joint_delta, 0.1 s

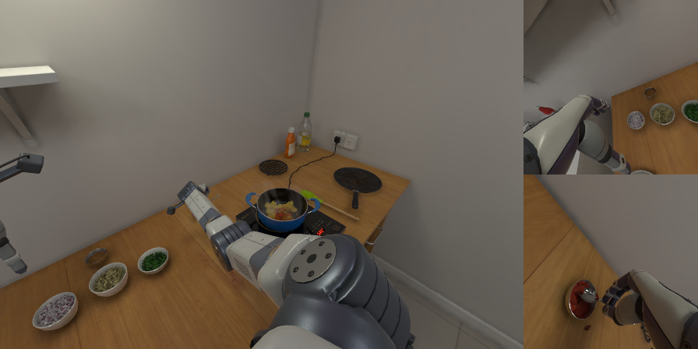R joints 46 22 15 37 -31 -47 12, 659 -626 853, -15 -43 -89, 85 -52 10, 2, tips 15 39 125, 24 55 125, 6 55 126, -11 43 57, -22 41 52. L joints 84 0 -65 77 43 -99 63, 619 -83 1167, 0 0 -100, -100 0 0, 96, tips 15 12 123, 21 -106 124, 4 -106 125, -13 -107 122, -28 -104 102. Torso joints 766. Base. Head -63 33. Camera 91 -79 1498, 38 -75 -55, -89 -46 0

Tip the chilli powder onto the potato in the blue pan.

R482502538529575506457498t500510497i499496498m499494497r500500500l501500500 B500500500
